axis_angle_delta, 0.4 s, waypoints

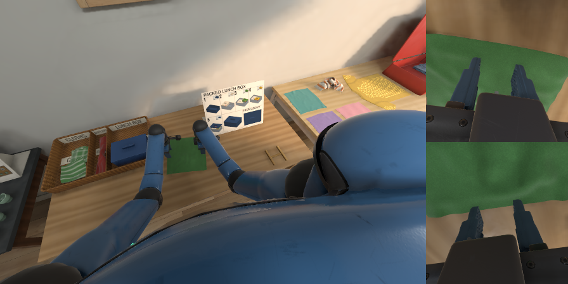R 520 -115 809, 0 0 -100, 97 -24 0, 42. L 569 92 809, 0 0 -100, 97 -24 0, 43. Base. Camera 94 -24 1597, 49 -18 -85, -35 -94 0

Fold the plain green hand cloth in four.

right position: 0.2 0.3 -3.4; rotation: 0.36 0.43 -0.82 0.2
left position: -0.1 0.4 -3.5
base: 0.0 0.0 0.0
